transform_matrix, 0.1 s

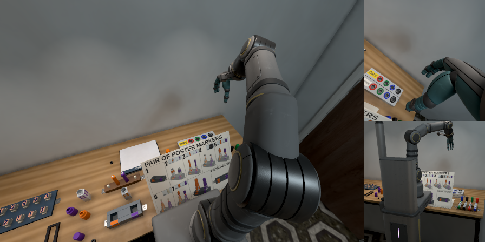R 397 -196 450, -3 -1 -100, 99 -13 -3, 65, tips 13 0 105, 20 76 106, 5 79 105. Base. Camera 15 128 763, 67 -27 -69, -38 -93 0
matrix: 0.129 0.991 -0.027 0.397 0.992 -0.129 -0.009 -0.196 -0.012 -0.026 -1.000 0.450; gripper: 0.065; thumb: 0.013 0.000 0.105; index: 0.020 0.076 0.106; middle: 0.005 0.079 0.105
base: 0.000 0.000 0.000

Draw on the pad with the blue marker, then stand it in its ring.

matrix: 0.363 0.927 -0.099 0.373 0.930 -0.366 -0.022 -0.232 -0.057 -0.084 -0.995 0.399; gripper: 0.046; thumb: 0.013 0.012 0.105; index: 0.020 0.065 0.106; middle: 0.005 0.067 0.105
